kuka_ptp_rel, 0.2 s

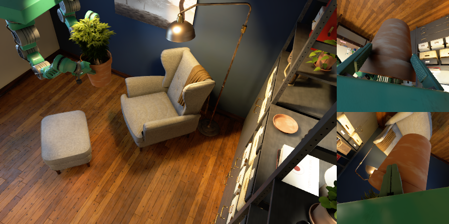R joints 25 -25 72 85 118 -149 -45, 433 -233 1431, 36 67 -64, -78 -16 -61, 0. L joints -32 -40 86 89 59 -122 21, 360 -72 1436, 33 -55 -77, 87 49 2, 104. Torso joints 610. Base. Camera 1119 -1267 2413, -12 66 -74, 95 28 10

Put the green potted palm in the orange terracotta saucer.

R: PTP_REL {A1 0.03, A2 0.04, A3 0.04, A4 -0.08, A5 0.05, A6 -0.07, A7 0.03}
L: PTP_REL {A1 -0.03, A2 0.06, A3 -0.01, A4 -0.05, A5 -0.03, A6 0.05, A7 0.00}
L: GRIP(100.0)
SET_base({forward 61.2, left -20.6, turn_left 0.68})
